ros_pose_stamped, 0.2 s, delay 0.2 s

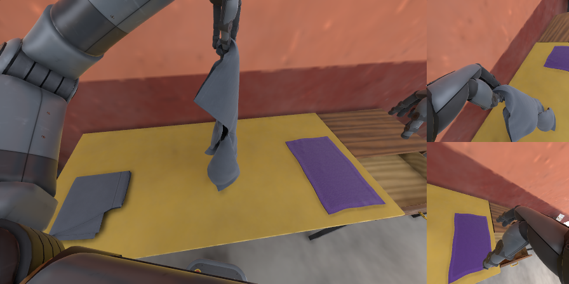R 561 -488 650, 0 -1 -100, 95 -32 0, 93, tips 16 -8 123, 29 101 125, 6 102 125, -18 102 121. L 556 45 829, -1 1 -100, -99 16 1, 0, tips 17 -43 121, 25 -60 126, 6 -57 124, -13 -52 121. Base. Head 9 49. Camera 128 12 962, 65 10 -75, 15 -99 0
right_pose: {position: {x: 0.5605, y: -0.4878, z: 0.6502}, orientation: {x: 0.812, y: 0.584, z: -0.004, w: 0.004}}
right_gripper: {position: 0.0927}
right_thumb: {thumb_x: 0.0165, thumb_y: -0.0077, thumb_z: 0.1234}
right_index: {index_x: 0.0286, index_y: 0.1013, index_z: 0.1251}
right_middle: {middle_x: 0.0056, middle_y: 0.1016, middle_z: 0.1251}
right_ring: {ring_x: -0.0175, ring_y: 0.1018, ring_z: 0.1210}
left_pose: {position: {x: 0.5563, y: 0.0449, z: 0.8294}, orientation: {x: 0.650, y: -0.760, z: -0.005, w: 0.001}}
left_gripper: {position: 0.0000}
left_thumb: {thumb_x: 0.0173, thumb_y: -0.0431, thumb_z: 0.1215}
left_index: {index_x: 0.0247, index_y: -0.0601, index_z: 0.1257}
left_middle: {middle_x: 0.0056, middle_y: -0.0570, middle_z: 0.1241}
left_ring: {ring_x: -0.0130, ring_y: -0.0518, ring_z: 0.1210}
base: {forward: 0.0000, left: 0.0000, turn_left: 0.000}
head: {pan: 0.151, tilt: 0.850}

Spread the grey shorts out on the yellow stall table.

right_pose: {position: {x: 0.5611, y: -0.4877, z: 0.6502}, orientation: {x: 0.812, y: 0.584, z: -0.004, w: 0.004}}
right_thumb: {thumb_x: 0.0166, thumb_y: -0.0079, thumb_z: 0.1239}
right_index: {index_x: 0.0282, index_y: 0.1013, index_z: 0.1251}
right_middle: {middle_x: 0.0056, middle_y: 0.1018, middle_z: 0.1251}
right_ring: {ring_x: -0.0171, ring_y: 0.1020, ring_z: 0.1209}
left_pose: {position: {x: 0.5560, y: 0.0460, z: 0.8308}, orientation: {x: 0.650, y: -0.760, z: -0.004, w: 0.002}}
left_thumb: {thumb_x: 0.0203, thumb_y: -0.0658, thumb_z: 0.1104}
left_index: {index_x: 0.0226, index_y: -0.0400, index_z: 0.1175}
left_middle: {middle_x: 0.0056, middle_y: -0.0496, middle_z: 0.1208}
left_ring: {ring_x: -0.0131, ring_y: -0.0522, ring_z: 0.1210}
base: {forward: 0.0001, left: 0.0000, turn_left: 0.107}
head: {pan: 0.153, tilt: 0.849}
